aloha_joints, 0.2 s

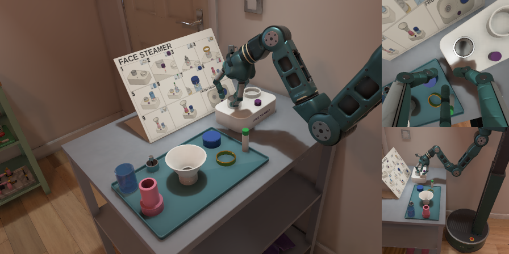R joints -11 20 120 24 -88 153, 525 146 134, 27 12 -95, -65 -71 -27, 36, tips 0 -26 152, 23 13 153, -23 13 152. Torso joints 631. Base. Camera -226 585 601, 78 -30 -55, -41 -91 -9
[-0.200, 0.346, 2.103, 0.423, -1.537, 2.678, 0.24, 0.000, -0.026, 0.152, 0.023, 0.013, 0.153, -0.023, 0.013, 0.152, 0.631, 0.000, 0.000, 0.000]

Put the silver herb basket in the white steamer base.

[-0.308, 0.301, 2.107, 0.421, -1.405, 2.679, 0.24, 0.000, -0.027, 0.152, 0.023, 0.014, 0.153, -0.023, 0.013, 0.152, 0.631, 0.000, 0.000, 0.000]
